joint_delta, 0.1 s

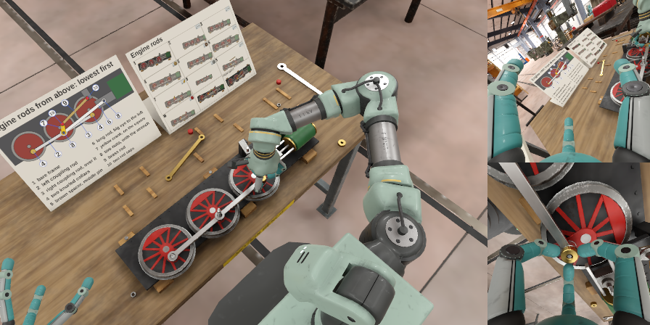R joints 94 54 -108 118 -123 90 -83, 427 -269 69, 0 -1 -100, 51 -86 1, 30, tips 0 -23 132, 20 12 132, -20 12 132. L joints 19 32 35 123 -115 99 -145, 459 307 315, 68 -73 -7, -74 -68 -1, 142, tips 0 82 147, 71 -41 147, -71 -41 147. Torso joints 369. Base. Camera 38 170 1071, 39 -37 -84, -69 -73 0

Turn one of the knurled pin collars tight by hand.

R535492451497531460149500t500501500i500500500m501500500 B500500500
